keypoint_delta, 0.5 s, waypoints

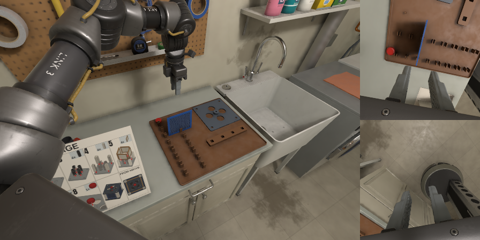R 477 391 20, 0 100 0, -9 0 -100, 30. L -18 422 592, 0 100 0, 45 -1 -90, 30. Base. Head 25 46. Camera 1589, 0 72 70, 100 0 0

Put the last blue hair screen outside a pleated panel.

R501501501500499500500499500 L554563541504499493497499511 B500500500 E500500
